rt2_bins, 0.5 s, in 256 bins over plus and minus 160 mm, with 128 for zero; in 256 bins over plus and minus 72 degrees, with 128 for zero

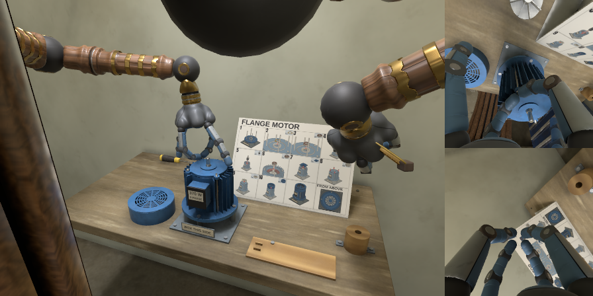R 579 -412 288, 78 -26 -57, 12 95 -27, 19, tips 0 -19 179, 19 0 178, 0 19 178, -20 0 178. L 582 58 192, -9 -17 -98, 93 -37 -3, 3, tips 0 11 163, 121 0 174, 0 -12 163, -124 0 173. Base. Camera -138 -316 569, 85 35 -39, 37 -93 -2

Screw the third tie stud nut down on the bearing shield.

0 128 128 128 128 128 128 230 128 128 128 128 128 128 128 128 128 128 128 128 129 128 130 128 128 128 255 128 129 129 127 128 128 128 127 129 131 128 130 128 128 128
